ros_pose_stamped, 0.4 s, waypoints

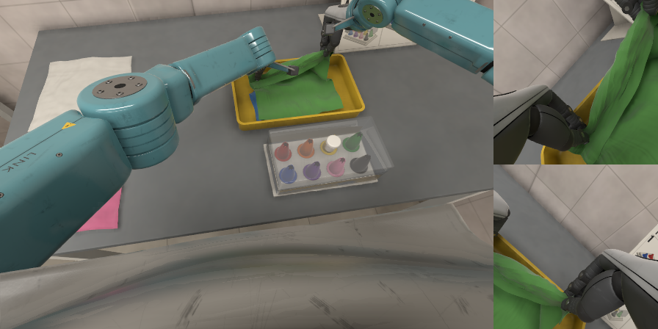R 615 -293 102, 4 0 -100, 100 -1 4, 0, tips 16 34 124, 22 46 124, 5 44 124. L 620 -116 34, 12 -2 -99, -98 16 -12, 0, tips 16 -38 125, 21 -50 126, 5 -48 125. Base. Head -9 66. Camera 118 -9 545, 40 -6 -91, -15 -99 0
right_pose: {position: {x: 0.6146, y: -0.2933, z: 0.1024}, orientation: {x: 0.710, y: 0.704, z: 0.014, w: 0.015}}
right_gripper: {position: 0.0000}
right_thumb: {thumb_x: 0.0165, thumb_y: 0.0341, thumb_z: 0.1239}
right_index: {index_x: 0.0216, index_y: 0.0462, index_z: 0.1243}
right_middle: {middle_x: 0.0046, middle_y: 0.0443, middle_z: 0.1243}
left_pose: {position: {x: 0.6204, y: -0.1160, z: 0.0342}, orientation: {x: -0.646, y: 0.761, z: -0.045, w: 0.039}}
left_gripper: {position: 0.0000}
left_thumb: {thumb_x: 0.0157, thumb_y: -0.0380, thumb_z: 0.1253}
left_index: {index_x: 0.0213, index_y: -0.0500, index_z: 0.1256}
left_middle: {middle_x: 0.0052, middle_y: -0.0478, middle_z: 0.1254}
base: {forward: 0.0000, left: 0.0000, turn_left: 0.000}
head: {pan: -0.150, tilt: 1.149}

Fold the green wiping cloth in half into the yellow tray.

right_pose: {position: {x: 0.5924, y: -0.2968, z: 0.1334}, orientation: {x: 0.710, y: 0.704, z: 0.014, w: 0.015}}
right_thumb: {thumb_x: 0.0186, thumb_y: 0.0644, thumb_z: 0.1100}
right_index: {index_x: 0.0176, index_y: 0.0264, index_z: 0.1138}
right_middle: {middle_x: 0.0051, middle_y: 0.0369, middle_z: 0.1193}
left_pose: {position: {x: 0.6004, y: -0.1157, z: 0.0672}, orientation: {x: -0.659, y: 0.751, z: -0.035, w: 0.033}}
left_thumb: {thumb_x: 0.0194, thumb_y: -0.0732, thumb_z: 0.1077}
left_index: {index_x: 0.0184, index_y: -0.0270, index_z: 0.1139}
left_middle: {middle_x: 0.0049, middle_y: -0.0370, middle_z: 0.1189}
base: {forward: 0.0000, left: -0.0001, turn_left: 0.000}
head: {pan: -0.151, tilt: 1.149}
